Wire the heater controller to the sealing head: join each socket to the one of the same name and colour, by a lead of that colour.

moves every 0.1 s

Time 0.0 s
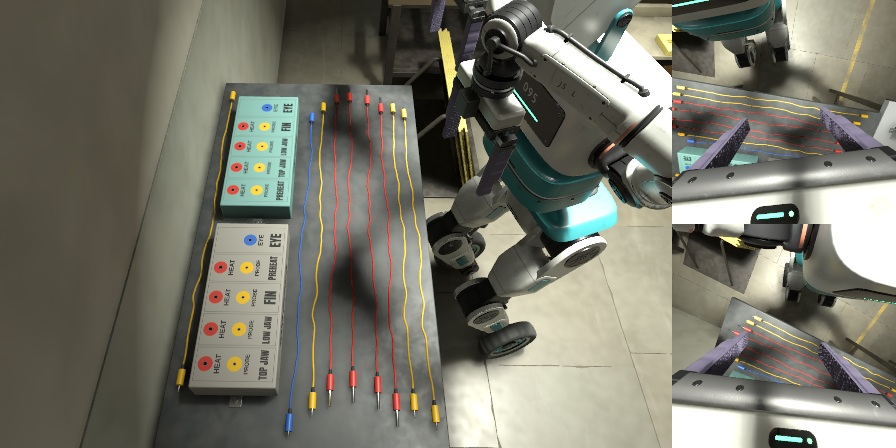C557 R563672476500600500529500404128e565624549 L561671395500600500530500405128e615618344

hold
R500498500 L500498500
R500491500e500491500 L500491500e500491500
R500483500e500482500 L500483500e500482500
R500477500e500478500 L500477500e500478500
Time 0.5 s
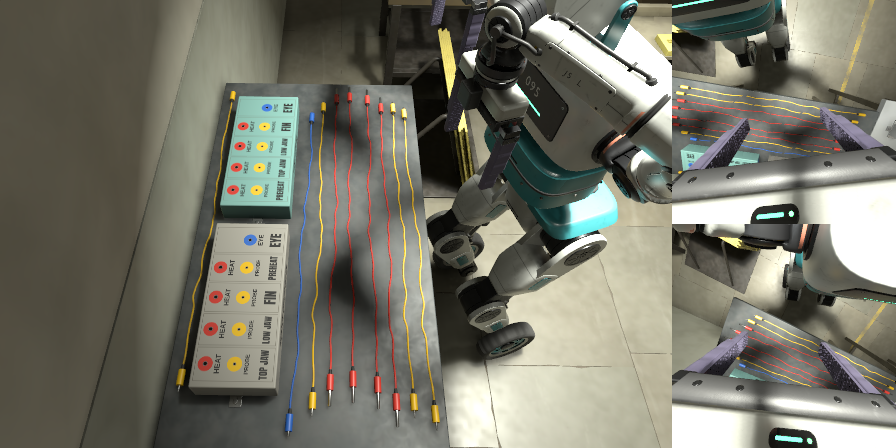C557 R563666476500600500529500404128e565620549 L561665395500600500530500405128e615614344

R500474500e500478499 L500474500e500478501
R500476500e500479499 L500476500e500479501
R500480500e500480500 L500480500e500480500
R500481500e500480500 L500481500e500480500
R500481500e500480500 L500481500e500480500
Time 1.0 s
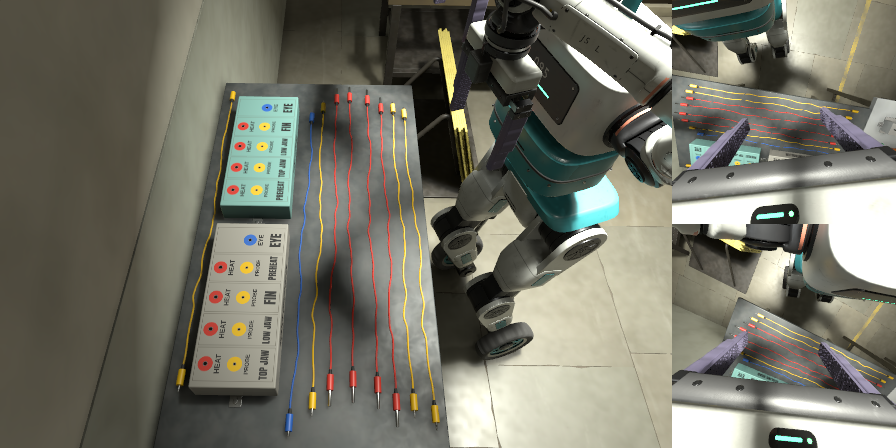C557 R563654476500600500529500404128e565608548 L561653395500600500530500405128e615602344

R500485500e500481501 L500485500e500481499
R500492500e499487502 L500492500e500487498
hold
R500500500
hold
